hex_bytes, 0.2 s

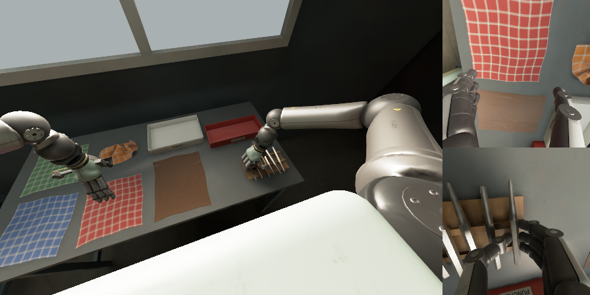R 150 689 384, -17 98 -5, -94 -17 -31, 9, tips 0 -16 144, 23 11 147, 0 11 146, -23 11 146. L -460 562 242, 0 100 0, -31 -1 95, 126, tips 0 76 145, 23 -74 147, 0 -74 147, -23 -74 147. Base. Head -18 54. Camera 1549, 0 81 59, 100 0 0

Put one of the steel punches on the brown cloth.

7FA8527588037F37FFFFF8008008008008008008008008008008008007FE7FB7FD800800800000800800800800800800800800800800800800800800800800800
